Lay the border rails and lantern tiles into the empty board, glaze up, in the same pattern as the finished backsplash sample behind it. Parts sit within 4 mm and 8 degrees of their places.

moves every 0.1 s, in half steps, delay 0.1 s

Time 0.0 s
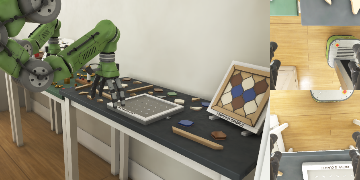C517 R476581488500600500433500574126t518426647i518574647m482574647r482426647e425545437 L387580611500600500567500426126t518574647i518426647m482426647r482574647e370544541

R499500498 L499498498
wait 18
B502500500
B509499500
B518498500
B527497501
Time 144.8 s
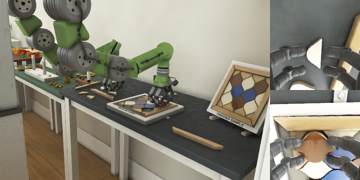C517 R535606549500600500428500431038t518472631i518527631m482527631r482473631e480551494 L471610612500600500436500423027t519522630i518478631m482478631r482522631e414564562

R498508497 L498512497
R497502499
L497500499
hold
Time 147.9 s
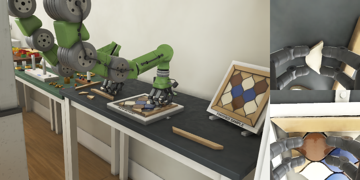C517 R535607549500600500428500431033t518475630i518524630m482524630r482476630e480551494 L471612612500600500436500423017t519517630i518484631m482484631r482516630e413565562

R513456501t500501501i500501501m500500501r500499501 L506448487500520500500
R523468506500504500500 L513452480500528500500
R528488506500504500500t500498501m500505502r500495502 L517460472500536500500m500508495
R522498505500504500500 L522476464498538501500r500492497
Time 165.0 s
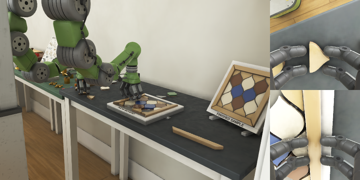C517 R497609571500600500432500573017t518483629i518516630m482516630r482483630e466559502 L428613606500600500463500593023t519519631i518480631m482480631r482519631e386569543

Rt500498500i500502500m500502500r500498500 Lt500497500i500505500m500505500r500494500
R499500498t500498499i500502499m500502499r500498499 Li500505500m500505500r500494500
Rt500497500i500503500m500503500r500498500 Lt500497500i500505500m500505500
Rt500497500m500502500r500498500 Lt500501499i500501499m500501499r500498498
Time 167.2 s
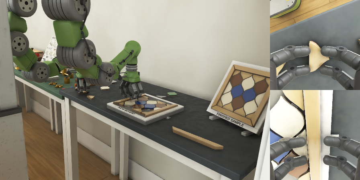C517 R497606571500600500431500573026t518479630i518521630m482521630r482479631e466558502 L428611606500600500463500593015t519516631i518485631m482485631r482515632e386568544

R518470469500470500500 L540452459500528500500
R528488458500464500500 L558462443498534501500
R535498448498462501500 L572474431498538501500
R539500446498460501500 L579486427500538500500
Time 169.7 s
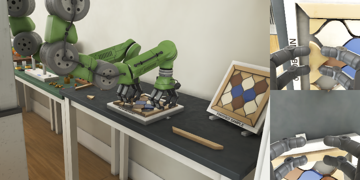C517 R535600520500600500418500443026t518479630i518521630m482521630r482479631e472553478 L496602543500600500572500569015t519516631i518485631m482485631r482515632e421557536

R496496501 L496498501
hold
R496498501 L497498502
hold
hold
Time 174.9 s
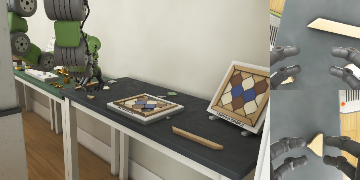C517 R444605588500600499418500443026t518479630i518521630m482521630r482479631e446553512 L424600621500600499540501592046t518531631i518469631m482469631r482532630e390558555

L469496530503494501500
L484496513
hold
R501498497 L499498498500498500500
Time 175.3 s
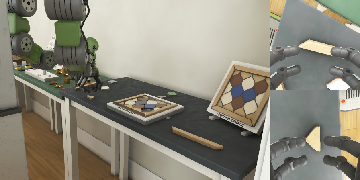C517 R442606589500600500418500443026t518479630i518521630m482521630r482479631e445553513 L417600629500600500536500593046t518531631i518469631m482469631r482532630e389557560

hold
hold
hold
hold
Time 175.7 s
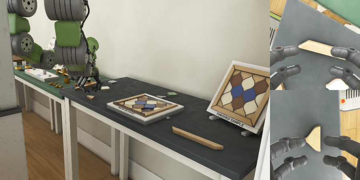C517 R442606590500600500418500443026t518479630i518521630m482521630r482479631e445552513 L417600630500600500535500594046t518531631i518469631m482469631r482532630e389557560

R501498494 L501498494
R503498493 L503498493
hold
hold
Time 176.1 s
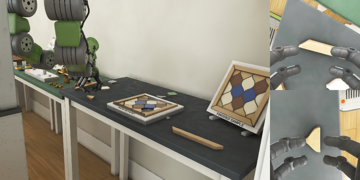C517 R442606589500600500418500443026t518479630i518521630m482521630r482479631e445553512 L417600629500600500535500594046t518531631i518469631m482469631r482532630e389557560

hold
R501504497
R501508497
R501514497
R498520497502498499500
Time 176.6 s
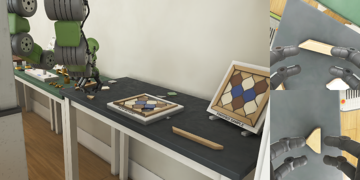C517 R442607589500600500418500443026t518479630i518521630m482521630r482479631e445553512 L417600629500600500535500594046t518531631i518469631m482469631r482532630e389557560

R498524497
R501524497
R501518497
R499512496
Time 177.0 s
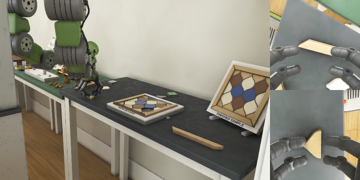C517 R442612589501600500418501442026t518479630i518521630m482521630r482479631e445554512 L417600629500600500535500594046t518531631i518469631m482469631r482532630e389557560

hold
hold
hold
Rt500505500i500495500m500495500r500505499
hold
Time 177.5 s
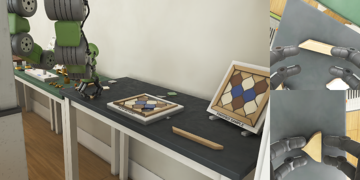C517 R442613589501600500418501442026t518479630i518521630m482521630r482479631e445555512 L417600629500600500535500594046t518531631i518469631m482469631r482532630e389557560

Rr500505500
Rt500503500i500495500m500495500r500505500
Ri500495500m500495500r500504500
Rt500502500r500505500
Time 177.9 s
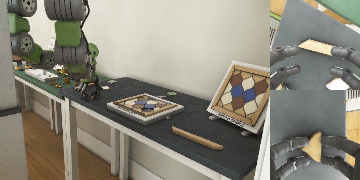C517 R442613589501600500418501442016t518484630i518516630m482516630r482484631e445555512 L417600629500600500535500594046t518531631i518469631m482469631r482532630e389557560

R501500497t500499499i500498498m500498498r500503498
Rt500502498i500495497m500495497r500506497
Rt500504497i500492495m500492495r500509494
Rt500502498i500495497m500494497r500506496
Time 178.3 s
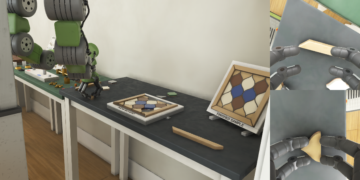C517 R442613589501600500418501442016t518484630i518515630m482516631r482485631e445555512 L417600629500600500535500594046t518531631i518469631m482469631r482532630e389557560

R501492497
R501480497
R503464498500506500500t500502499
R505450497500514500500i500495498r500507497
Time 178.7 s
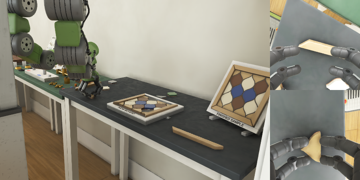C517 R442611589501600500418501443016t518483630i518515630m482515630r482484631e445555511 L417600629500600500535500594046t518531631i518469631m482469631r482532630e389557560

R514448496500524500500 L508498497
R524456494500534500500 L521498498
R532470491498538501500t500503499i500494497m500494497r500508496 L540498503
R538482489498538501500i500495498m500495497r500507497 L562498507
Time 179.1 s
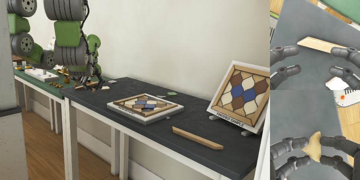C517 R446602588500600500408501460016t518483630i518515630m482515630r482484631e446553512 L420600629500600500535500594046t518531631i518469631m482469631r482532630e390557560

R540492488500538500500 L580498510
R540496488500540500500 L591496512
R538498489500540500500m500494497 L595504510
R539498491500540500500 L595516510
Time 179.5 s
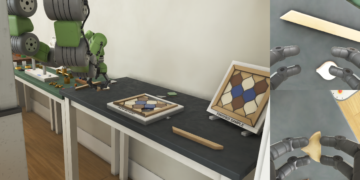C517 R454600586500600500401500488016t518484630i518515630m482515630r482484631e449553511 L437600632500600499535501594046t518531631i518469631m482469631r482532630e398555566

R538500489500540500500 L586522508
R540498488500538500500i500494497r500508496 L572518508
R540498488499538498500 L551514505
R538498489499538498500 L527508501
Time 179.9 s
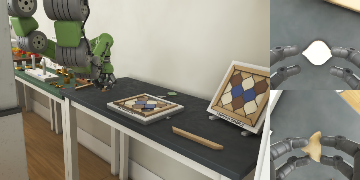C517 R463600585500600500401500516016t518484630i518515630m482515630r482484631e453554510 L454605634500600499535501594046t518531631i518469631m482469631r482532630e408552573

R538498489500540500500m500493497 L511504498
R538498489500540500500
R540498488500540500500
R540498488500538500500
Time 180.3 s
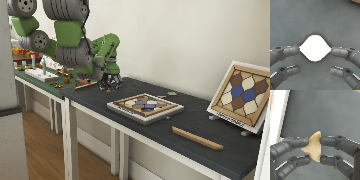C517 R471600583500600499410500544016t518484630i518515630m482515630r482484631e456555509 L457606635500600500535500594046t518531631i518469631m482469631r482532630e410552574

R540498488502538499500
R538498489502538499500m500493496
R538498489500540500500i500493496r500509495
R541498490500540500500
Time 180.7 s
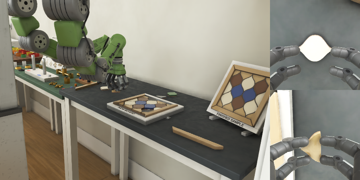C517 R479600581500600500426500567016t518484630i518515630m482515630r482484631e459556508 L457606635500600500535500594046t518531631i518469631m482469631r482532630e410552573

R540498488500540500500m500492496
R540498488500538500500t500504498
R538498489500538500500
R540498488500540500500
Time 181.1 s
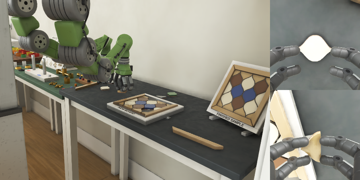C517 R488600580500600500449500586016t518484630i518515630m482515630r482484631e463556508 L457606635500600500535500594046t518531631i518469631m482469631r482532630e410552573

R538498489502540499500
R538498489501538497500
R538498489499538498500
R541498490500540500500
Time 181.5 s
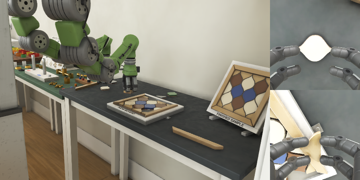C517 R497600578500600500479500598016t518484630i518515630m482515630r482484631e467555509 L457606635500600500535500594046t518531631i518469631m482469631r482532630e410552573

R540500488500540500500
R540498488502538499500
R538498489500538500500
R538496489500538500500
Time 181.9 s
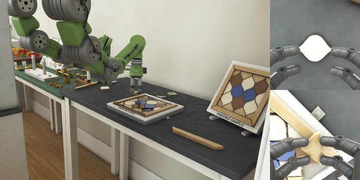C517 R505600576500600500504500600016t518484630i518515630m482515630r482484631e470555509 L457606635500600500535500594046t518531631i518469631m482469631r482532630e410552573

R538498489500538500500
R538498489502540499500
R538498489502540499500
R540498488502538499500
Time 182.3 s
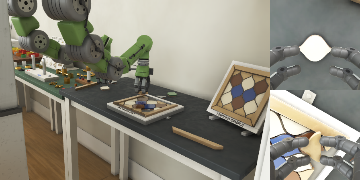C517 R513600574500600500533500595016t518484630i518515630m482515630r482484631e474554509 L457606635500600500535500594046t518531631i518469631m482469631r482532630e410552573

R538498489500538500500
R538498489500540500500
R536500489500538500500
R529506490502536499500
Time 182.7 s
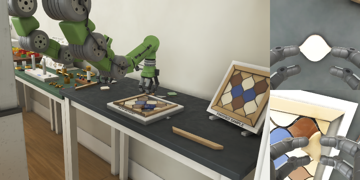C517 R521600573500600500558500581016t518484630i518515630m482515630r482484631e479552509 L457606635500600500535500594046t518531631i518469631m482469631r482532630e410552573

R519510492502528499500
R511506495500518500500
R505502497500510500500
hold
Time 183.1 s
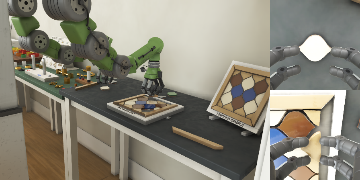C517 R525602572500600500572500570016t518484630i518515630m482515630r482484631e481552509 L457606635500600500535500594046t518531631i518469631m482469631r482532630e410552573

hold
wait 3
R496498498 L499498498
hold
hold
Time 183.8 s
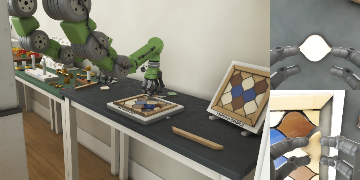C517 R525602572500600500572500569016t518484630i518515630m482515630r482484631e481552509 L457606635500600500535500594046t518531631i518469631m482469631r482532630e410552573

hold
R501502497 L497502499
R501506497 L494508499501502502500
R499512496500502500500 L494516499
R499516496 L496522498
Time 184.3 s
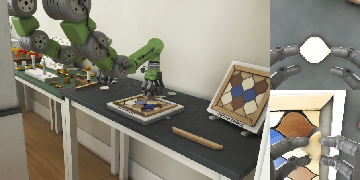C517 R525603572500600500572500569016t518484630i518515630m482515630r482484631e481552509 L456607635500600500535500593046t518531631i518469631m482469631r482532630e410552573

R498518497 L498524497
R499518498 L498522497
R499514498t500503499r500510494 L499518498
R501508497 L499512498
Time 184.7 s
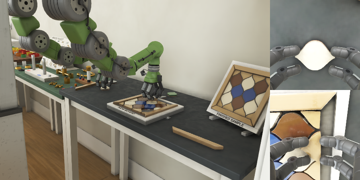C517 R525607572500600500573500568016t518484630i518515630m482515630r482484631e481553509 L456612635499600500536500593046t518531631i518469631m482469631r482532630e410554573

R499502498
L498500497
hold
hold
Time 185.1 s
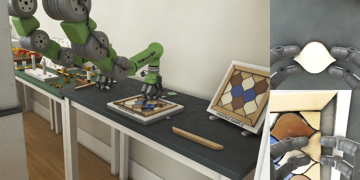C517 R525608572500600500573500568016t518483630i518515630m482515630r482484631e481553509 L456614635500600500536500593046t518531631i518469631m482469631r482532630e409554573

Rt500502499i500494497m500494497r500508496 Lt500498500i500503500m500503500r500497500
Rt500501500i500498499m500498499r500503499 Lt500496500i500505500m500505500r500495500
Rt500499500i500501500m500501500r500499500 Li500505500m500505500
Rt500498500i500502500 Lt500494500i500505500m500505500r500495500
Rt500497500i500503500m500503500r500497500 Li500505500m500505500r500495500
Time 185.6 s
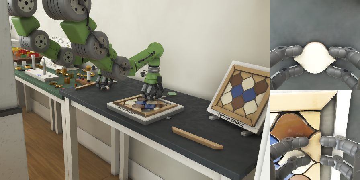C517 R525608572500600500573500568016t518483630i518515630m482515630r482484631e481553509 L456614635500600500536500593039t518528631i518473631m482473631r482528630e409554573

Rt500495500i500506500m500506500r500494500 Lt500501499i500501499m500501499r500498500
Rt500495500i500507500m500507500r500493500 Lt500499499i500505498m500505498r500497499
Lt500497497i500508496m500508496r500494497
Lt500496498i500507497m500507497
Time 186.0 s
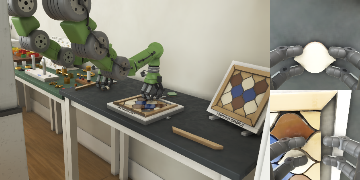C517 R525608572500600500573500568028t518478630i518521630m482521630r482478631e481553509 L456613635500600500536500593038t518528631i518474631m482473631r482527631e409554573

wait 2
Lt500496499
R499496496 L499496498
R499486496 L499486498
R499474496 L499472496
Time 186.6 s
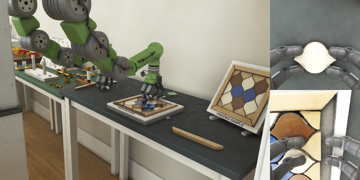C517 R525608572500600500573500568031t518477630i518523630m482523630r482476631e481553509 L456613635500600500536500593038t518528631i518474631m482473631r482527631e409554573

R502462484 L507456486499504498500
R508458468 L516446470499506498500
R517470446 L528448448500508500500
R526488423 L543460427501510502500i500508497m500508497r500492497
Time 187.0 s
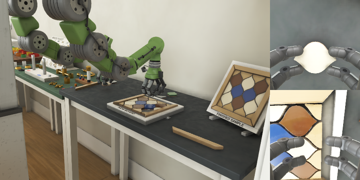C517 R527600568500600500573499568031t518477630i518523630m482523630r482476631e481553507 L458604631500600500538500592038t518528631i518474631m482473631r482527631e410553572

R533498404498498501500 L553474410500512500500t500495498r500491496
R536500395 L558486402500512500500t500494498i500509496m500509496r500490496
R536500395 L558494400498512501500
R536500395 L558496400498512501500
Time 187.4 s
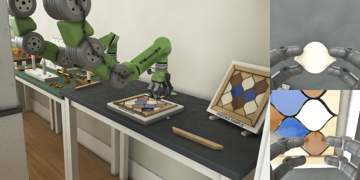C517 R534600548500600501572500569031t518477630i518523630m482523630r482476631e481558497 L470600613500600501546499589038t518528631i518474631m482473631r482527631e412554563

R536500395498498501500 L558498402500512500500
R535500396 L557500401499512498500t500495498i500508497m500508497r500491496
R535498396 L557500401499510498500t500496499i500507498m500507498r500493497
R536498395499498498500 L557498401497510499500i500508497r500492496
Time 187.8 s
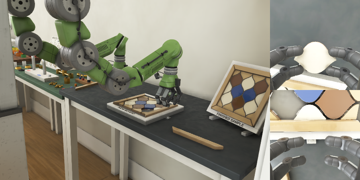C517 R542600526499600501572500570031t518477630i518523630m482523630r482476631e481561486 L482600592500600501553500585038t518528631i518474631m482473631r482527631e416555555

R536498395 L557498401497512499500i500507498r500493497
R535500396 L557498401499512498500i500507497r500492497
R535498396 L558498402500510500500t500495498i500508496m500508497
R535502396 L560496401500510500500t500496499i500507497m500507498
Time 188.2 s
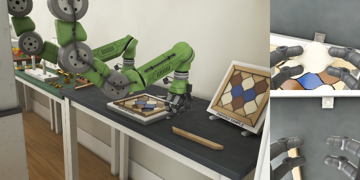C517 R550600504500600501571499570031t518477630i518523630m482523630r482476631e482562476 L495600571500600500560500580038t518528631i518474631m482473631r482527631e422554548

R535510396497498499500 L558498402499512498500t500495498i500508496m500508497r500491496
R534518399e514498467 L555498402499512498500i500509496m500509497
R530520414e513496472 L555498402499512498500r500490496
R521518434 L555498404499512498500
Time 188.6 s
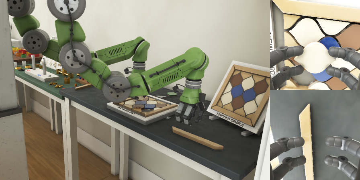C517 R558603483500600500570500571031t518477630i518523630m482523630r482476631e484562469 L508600550499600500566500575038t518528631i518474631m482473631r482527631e431551540

R510510457 L547504419499510498500
R505504478 L536508438499508498500
L520508461499506498500
L510504482498504497500
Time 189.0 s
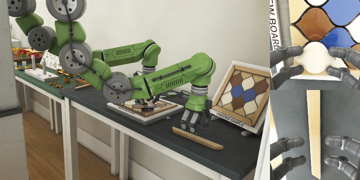C517 R560606475500600500570500571031t518477630i518523630m482523630r482476631e486562466 L518601534499600500571501570038t518528631i518474631m482473631r482527631e440546533

L501500494i500508496m500508497r500491496
Lt500496499i500507498m500506498r500493497
Li500507497
hold
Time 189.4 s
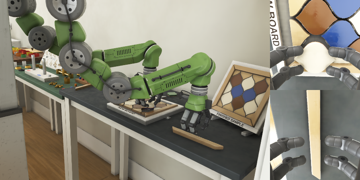C517 R560605475500600500570500571031t518477630i518523630m482523630r482476631e486562466 L518602532500600499572500569038t518528631i518474631m482473631r482527631e441545532

hold
hold
L495498503
R497496502
hold
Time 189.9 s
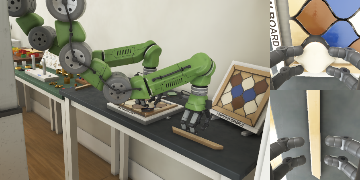C517 R560606475500600500570500571031t518477630i518523630m482523630r482476631e486562466 L518602533500600499572500569038t518528631i518474631m482473631r482527631e441546532

hold
hold
R497504499 L497502502500502500500
R497508499502498499500 L497506502
R497514499 L496512501
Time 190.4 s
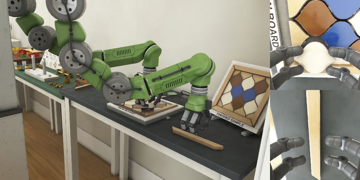C517 R560606475500600500570500571031t518477630i518523630m482523630r482476631e486562466 L518602533500600499573500569038t518528631i518474631m482473631r482527631e441546532

R496520498 L496516501
R496524498500500500500 L496520501
R497522499 L497518502502502499500
R498516501 L496514501
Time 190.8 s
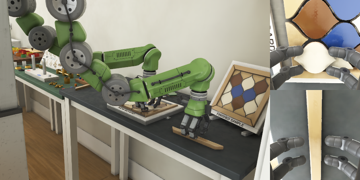C517 R560611475500600500570500572031t518477630i518523630m482523630r482476631e485563465 L518606533500600500573500568038t518528631i518474631m482473631r482527631e441547532

R497510499 L497510499
hold
R496500501
Lm500507498r500491496
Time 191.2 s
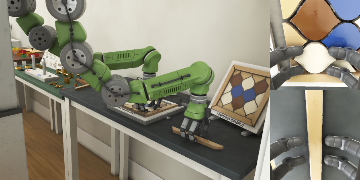C517 R560613475500600500570500572031t518477630i518523630m482523630r482476631e485564465 L518608533500600500573500568038t518528631i518474631m482473631r482527631e441547532

hold
Rt500504500i500497500m500497500r500503500 Lt500497499i500506498m500506499r500493497
Rt500507500i500495500m500495500r500505500 Lt500499499i500502499m500502499r500498499
Rr500505500 Lt500501500i500499500m500499500r500501500
Ri500495500m500495500r500505500 Lt500502500i500498500r500502500
